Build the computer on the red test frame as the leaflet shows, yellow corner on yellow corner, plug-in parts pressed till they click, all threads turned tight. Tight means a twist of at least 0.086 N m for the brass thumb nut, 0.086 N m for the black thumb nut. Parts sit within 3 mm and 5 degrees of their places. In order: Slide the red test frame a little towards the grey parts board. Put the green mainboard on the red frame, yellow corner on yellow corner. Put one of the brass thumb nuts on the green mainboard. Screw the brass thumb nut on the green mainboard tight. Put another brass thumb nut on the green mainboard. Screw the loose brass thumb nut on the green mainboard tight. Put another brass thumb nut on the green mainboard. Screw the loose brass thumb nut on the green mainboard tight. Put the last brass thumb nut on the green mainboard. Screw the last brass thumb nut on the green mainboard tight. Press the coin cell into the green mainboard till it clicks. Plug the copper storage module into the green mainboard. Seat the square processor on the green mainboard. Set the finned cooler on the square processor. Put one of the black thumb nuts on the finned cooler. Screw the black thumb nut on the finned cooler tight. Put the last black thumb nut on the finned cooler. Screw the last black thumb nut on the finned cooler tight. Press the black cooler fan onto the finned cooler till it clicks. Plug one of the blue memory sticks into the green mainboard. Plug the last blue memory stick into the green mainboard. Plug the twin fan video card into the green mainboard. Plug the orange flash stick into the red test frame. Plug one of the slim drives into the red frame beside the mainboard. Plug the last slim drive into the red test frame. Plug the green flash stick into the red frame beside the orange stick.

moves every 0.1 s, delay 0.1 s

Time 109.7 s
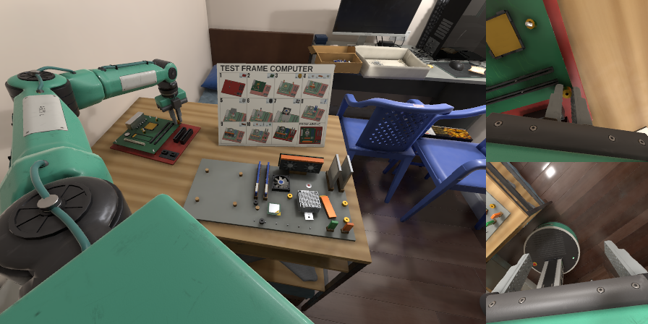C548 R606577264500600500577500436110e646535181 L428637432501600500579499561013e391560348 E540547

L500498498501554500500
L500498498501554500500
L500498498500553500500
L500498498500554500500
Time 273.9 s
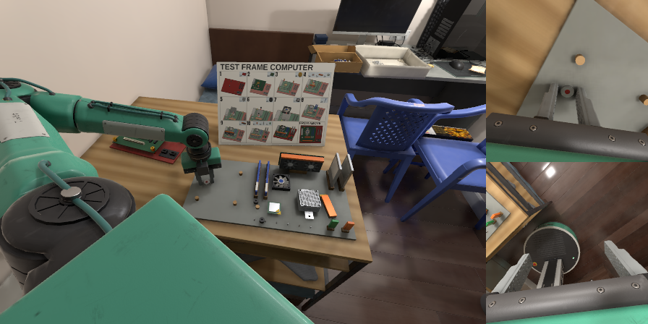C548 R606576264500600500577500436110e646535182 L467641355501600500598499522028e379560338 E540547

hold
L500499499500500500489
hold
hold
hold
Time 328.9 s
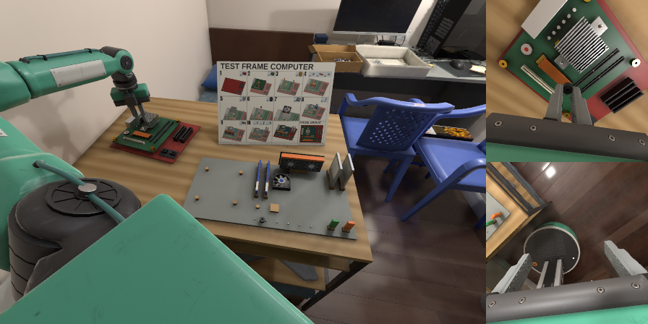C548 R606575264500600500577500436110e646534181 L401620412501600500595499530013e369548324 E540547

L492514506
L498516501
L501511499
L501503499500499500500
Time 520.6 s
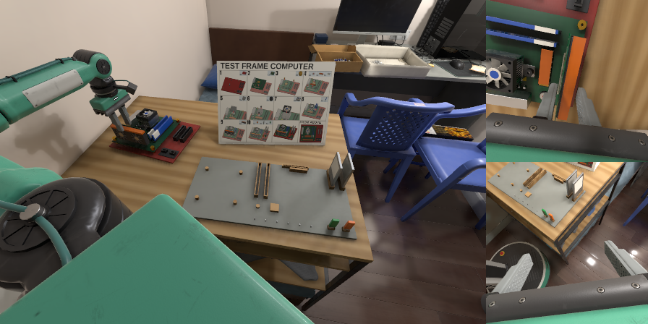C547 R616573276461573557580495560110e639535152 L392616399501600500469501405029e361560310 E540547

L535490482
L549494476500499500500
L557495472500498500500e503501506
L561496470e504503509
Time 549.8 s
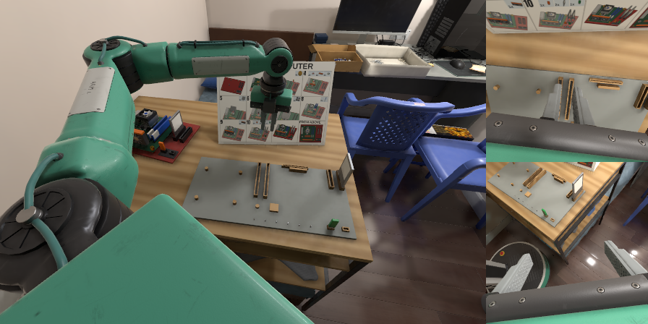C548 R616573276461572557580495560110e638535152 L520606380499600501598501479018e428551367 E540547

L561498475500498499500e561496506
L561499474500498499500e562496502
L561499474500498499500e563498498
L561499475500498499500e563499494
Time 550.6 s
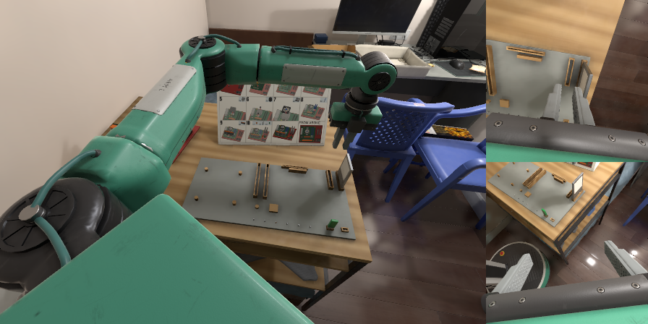C547 R616574276461572557580495560110e638535152 L571606360499600500599501485018e478550367 E540547

L512503495
hold
hold
hold
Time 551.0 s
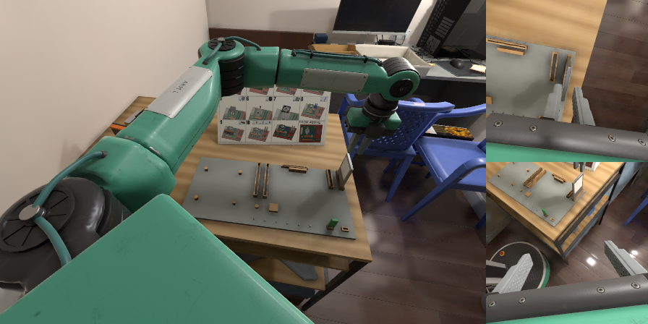C547 R616573276461572557580495560110e638535152 L578608357500600500599500486018e485550365 E540547

hold
hold
L498500500
L497500501
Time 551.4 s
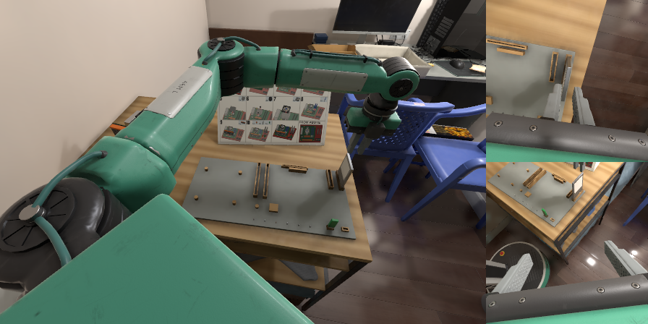C547 R616574276461572557580495560110e638535152 L578608357500600500599500486018e485550365 E540547

hold
hold
hold
L499510496499500500500
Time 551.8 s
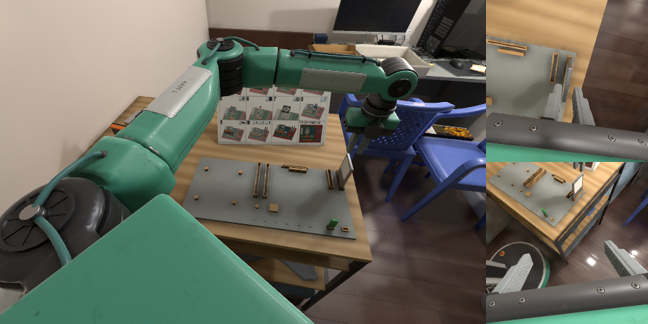C548 R616574276461572557580495560110e638535152 L578608357500600500599500486018e485550365 E540547

L498521493
L498526494
L498523498
L499518500
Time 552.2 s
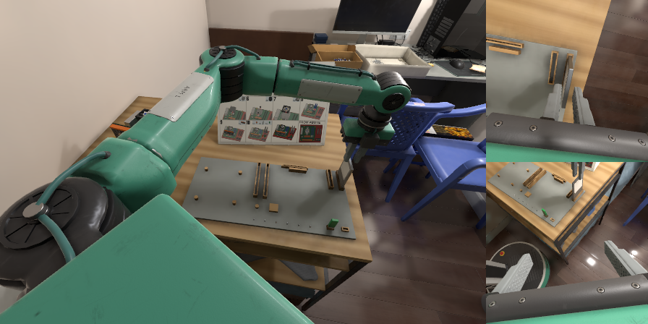C548 R616574276461572557580495560110e638535152 L578616355500600500599500486018e485554365 E540547

L498513500
L498507500
L498505500
hold
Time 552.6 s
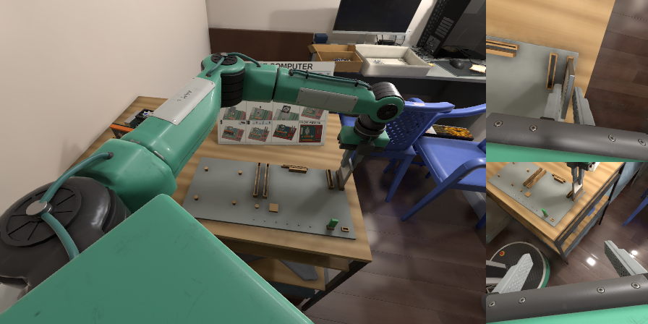C547 R616574276461572557580495560110e638535152 L578621355500600500599500486018e485558365 E540547

hold
hold
L499499499500499500482
hold
L499499500
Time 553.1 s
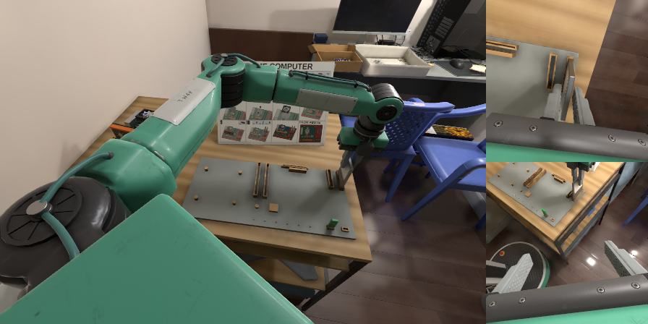C547 R616574276461572557580495560110e638535152 L578622355500600500599500486014e485558365 E540547

hold
hold
hold
L498490500
L497482500e499489500
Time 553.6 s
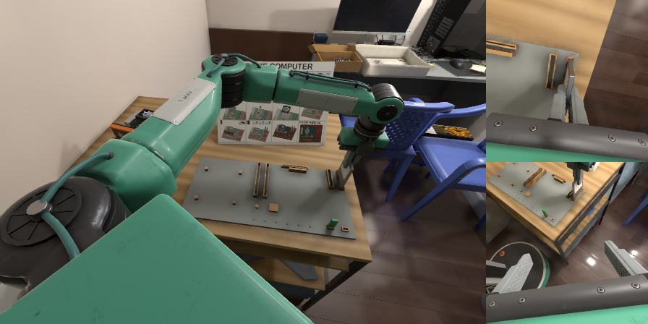C547 R616574276461572557580495560110e638535152 L578622355500600499599500487006e485558365 E540547

L489481501
L477486503500501500500
L461489505500502500500
L448490508500502500500
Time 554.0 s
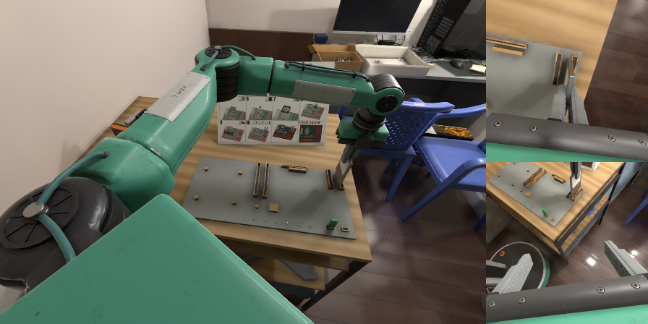C547 R616574276461572557580495560110e637535152 L574616356500600500599500486006e480554366 E540547

L439491511500502500500e443496510
L435492513499502500500e438496507
L434493515499502500500e435498503
L434494516500502500500e437498498
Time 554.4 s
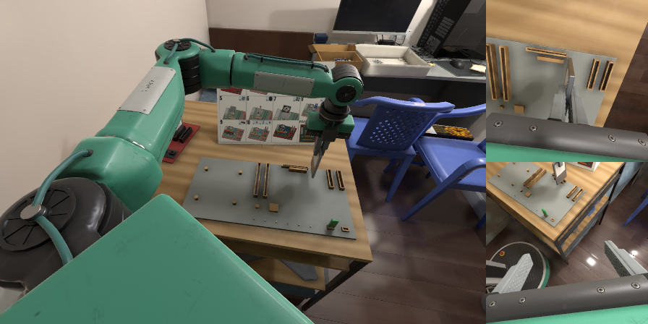C548 R616573276461572557580495560110e638535152 L551612360501600500599499483006e457552370 E540547

L434495518500503501500
L435495519
L437495521500502500500
L436496523500502500500e440502482
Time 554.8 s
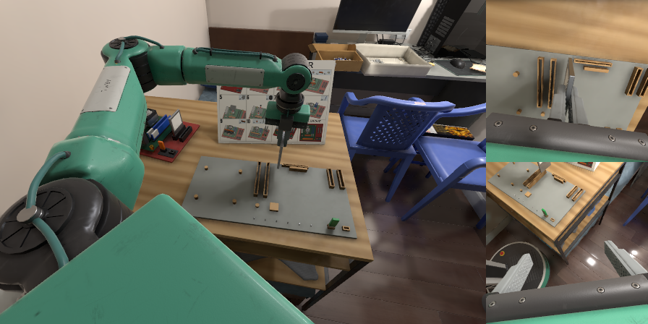C548 R616572276461572557580495560110e638535152 L521609369500600500598500480006e423552366 E540547

L437496524500503501500e446500480
L438496525500503501500
L439497527
L439498528500502500500
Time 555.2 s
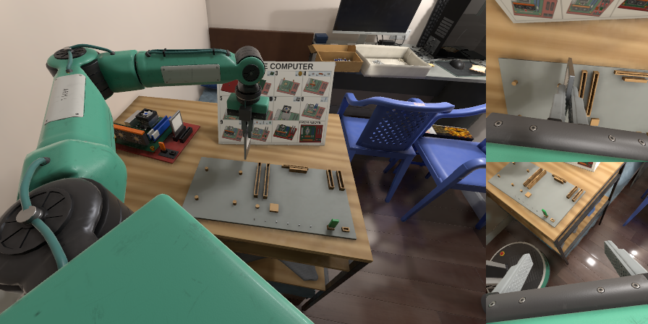C547 R616573276461572557580495560110e638535152 L498609378501600500597499476006e406554359 E540547

L440498530500502500500
L441498531500502500500
L442499533500502501500
L443499533501502501500
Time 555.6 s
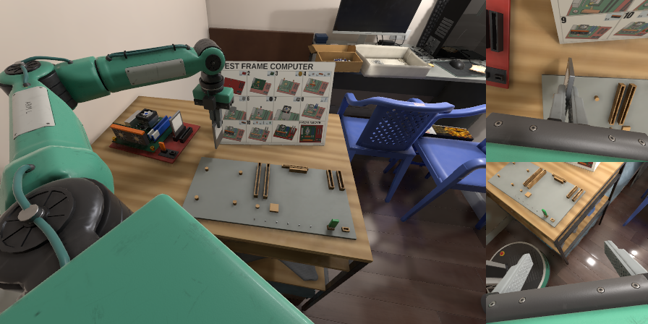C548 R616573276461572557580495560110e638535152 L473608391501600500596499473006e389556348 E540547

L445500535501502500500
L447501535501502500500
L456503530501502501500
L466505524501502501500
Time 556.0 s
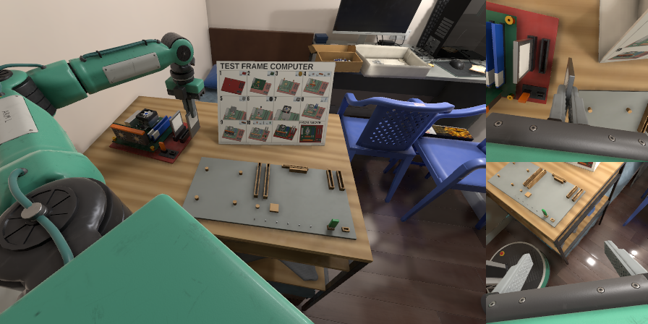C547 R616573276461572557580495560110e639535152 L450609405501600500595499470006e382557341 E540547

L481508514
L492511505
L499507500
hold
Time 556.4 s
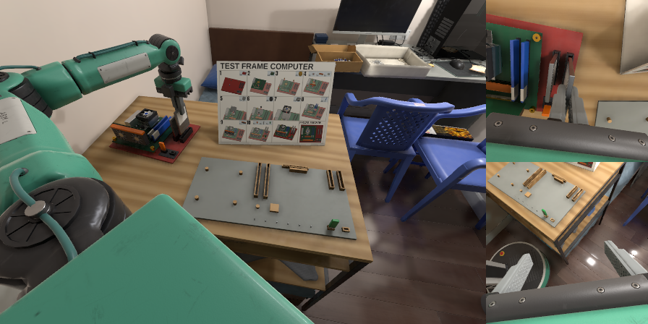C548 R616573276461573557580495560110e639535152 L440613412500600500595500469006e381558340 E540547

hold
hold
L500499499
hold
L501499498
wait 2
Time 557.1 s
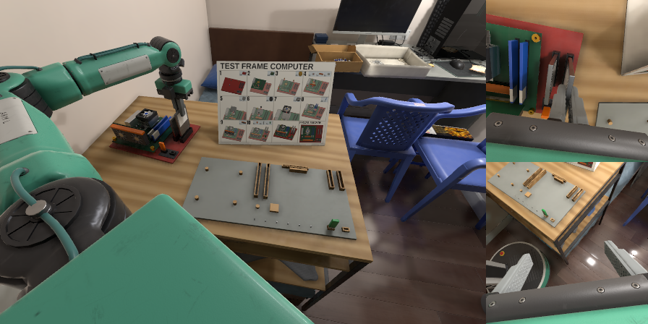C548 R616573276461573557580495560110e639535152 L441614412500600500595500469006e381558340 E540547

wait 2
L500501498
L500503498
L499504498
L499504499
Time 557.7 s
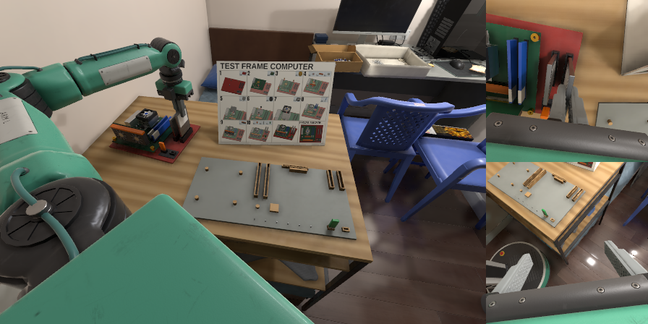C548 R616573276461572557580495560110e638535152 L441615412500600500595500469006e380558340 E540547

L500505499
L500504499
L500504499
L500504499
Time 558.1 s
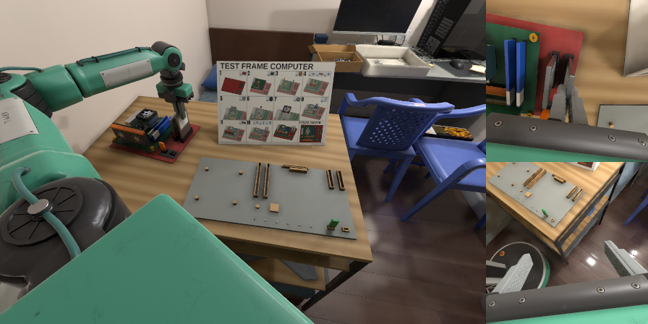C548 R616573276461573557580495560110e639535152 L440617412500600500595500469006e381558340 E540547

L500504499
L500504499
L500504499
L500505499
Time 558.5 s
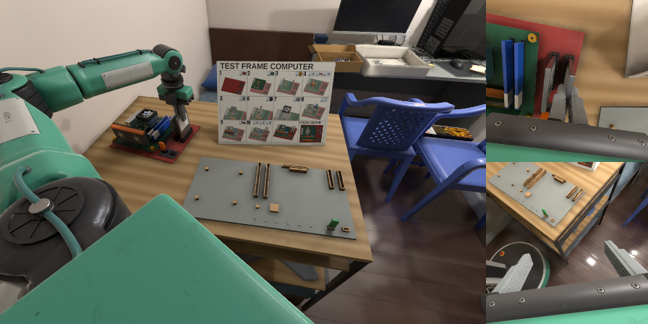C548 R616573276461572557580495560110e638535152 L440619412500600500595500469006e381558340 E540547

L500504499
L500503499
L500500499500500500500
hold
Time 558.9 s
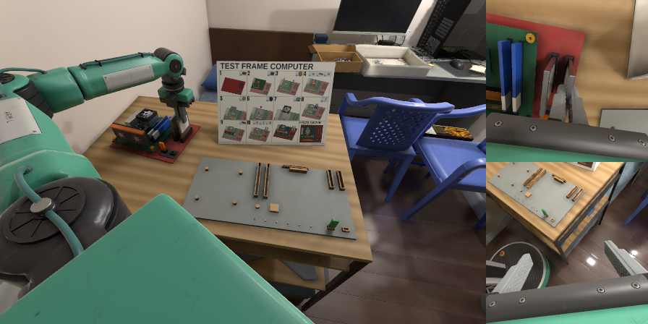C547 R616573276461572557580495560110e638535152 L441621412500600500595500469006e381558340 E540547

hold
L500503499
L500505499
L499508499
L499509499
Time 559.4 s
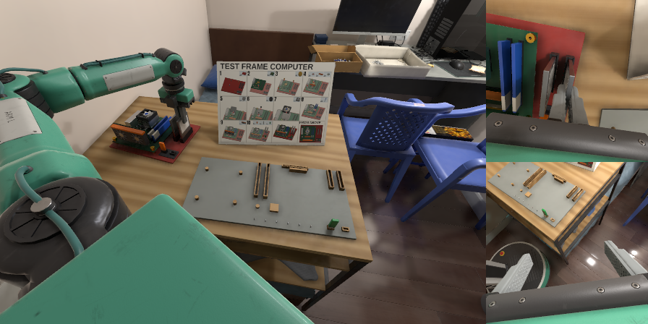C547 R616574276461572557580495560110e638535153 L441621412500600501595500469006e381558341 E540547

L500510499499500500500
L500509499
L500507499
L500503499
L499500499
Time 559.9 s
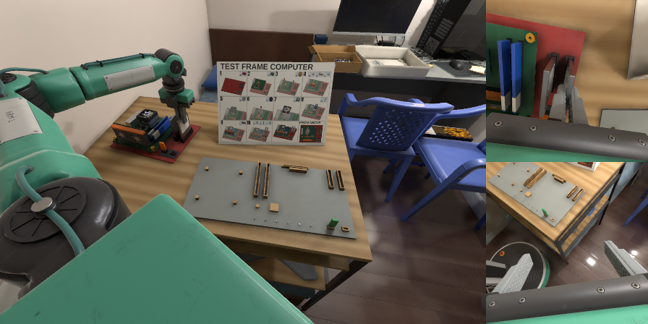C547 R616574276461572557580495560110e639535153 L441621413500600500595500469006e381558341 E540547

L500497499
hold
hold
hold
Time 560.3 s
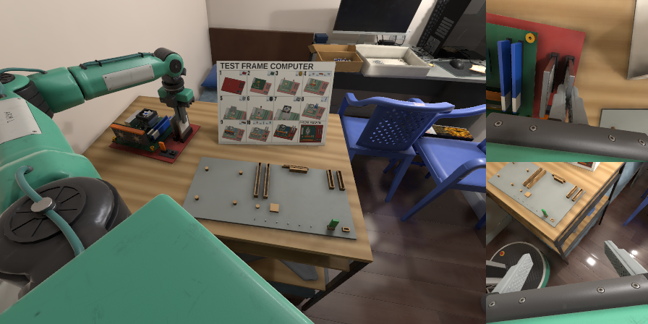C548 R616573276461573557580495560110e639535152 L441621412500600500595500469006e381558340 E540547

hold
L500497499500500500510
L500498499500500500509
hold
hold
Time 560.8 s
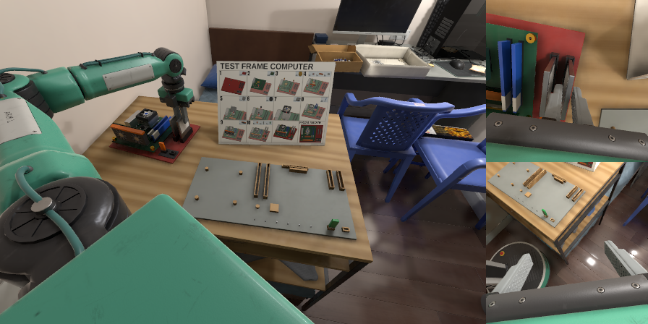C548 R616573276461572557580495560110e638535152 L441621412500600500595500469015e381558340 E540547

hold
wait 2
L500489498500500500503
L500479498
L503476496500501500500
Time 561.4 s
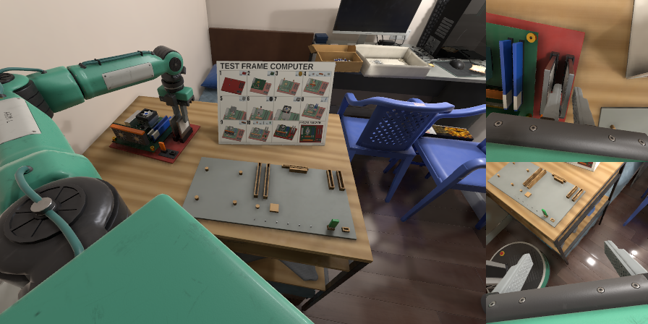C548 R616573276461573557580495560110e638535152 L440619412500600500595500469018e381558340 E540547

L509481492500503500500
L521487483500507500500
L532491473500510500500
L543495464500514500500
